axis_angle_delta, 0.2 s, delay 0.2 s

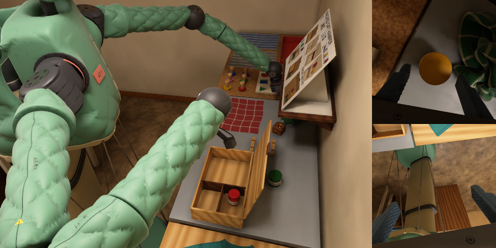R 421 -348 498, -42 11 -90, -22 -98 -1, 110. L 982 428 62, 33 -2 -94, -7 -100 0, 70. Base. Camera 451 -941 1129, -2 76 -65, 99 -6 -10

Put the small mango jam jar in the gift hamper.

right position: -0.2 0.0 0.0; rotation: 0.26 -0.95 -0.14 0.1
left position: 1.5 -0.2 -1.4; rotation: 0.35 -0.94 0.01 0.4
base: 0.0 0.0 0.0
